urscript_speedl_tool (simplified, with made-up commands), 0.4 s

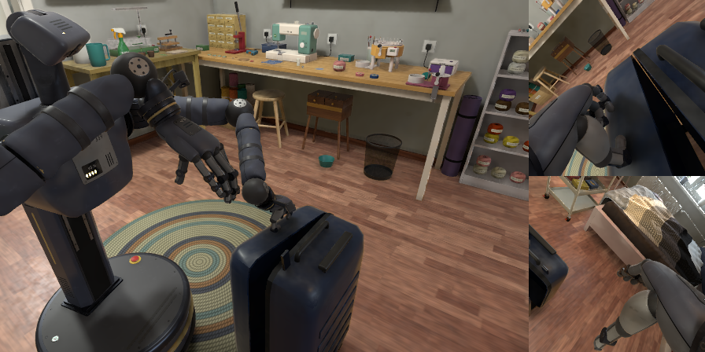R -111 316 527, 0 100 0, 93 0 -37, 96, tips 15 -12 123, 21 106 124, 4 106 125, -13 107 122, -28 104 102. L 56 661 847, 6 100 7, -58 9 -81, 26, tips 16 -19 106, 16 -75 107, 6 -44 74, -10 -40 66, -21 -39 59. Camera 1268, 0 49 87, 100 1 0

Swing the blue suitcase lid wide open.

right: speedl(in_tool([0.000, 0.000, 0.000, 0.00, 0.00, 0.00]), a=5)
right: rq_move(0)
right: set_thumb([0.000, 0.000, 0.000])
right: set_index([0.000, 0.000, 0.000])
right: set_middle([0.000, 0.000, 0.000])
right: set_ring([0.000, 0.000, 0.000])
right: set_little([0.000, 0.000, 0.000])
left: speedl(in_tool([-0.164, -0.135, 0.011, 0.00, 0.00, 0.00]), a=5)
left: rq_move(181)
left: set_thumb([0.001, 0.003, 0.001])
left: set_index([0.000, 0.000, 0.000])
left: set_middle([0.000, 0.000, 0.000])
left: set_ring([0.000, 0.000, 0.000])
left: set_little([0.000, 0.000, 0.000])
